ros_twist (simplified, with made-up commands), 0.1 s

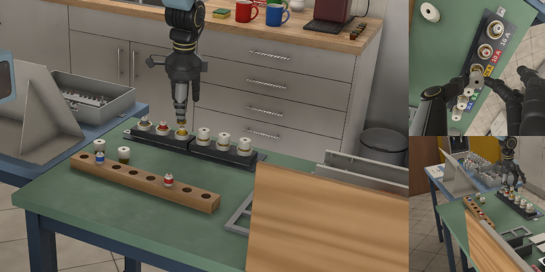R 856 1 119, 7 3 -100, 89 45 7, 28, tips 0 -27 175, 30 94 176, 0 24 177, -30 96 176. Camera -410 -792 742, 79 45 -43, 51 -86 5

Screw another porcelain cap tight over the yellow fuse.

twist: {linear: {x: 0.009, y: -0.004, z: -0.015}, angular: {x: 0.03, y: 0.01, z: 0.13}}
gripper: {position: 0.013}
thumb: {thumb_x: 0.000, thumb_y: 0.000, thumb_z: 0.000}
index: {index_x: 0.000, index_y: 0.000, index_z: 0.000}
middle: {middle_x: 0.000, middle_y: 0.000, middle_z: 0.000}
ring: {ring_x: 0.000, ring_y: 0.000, ring_z: 0.000}
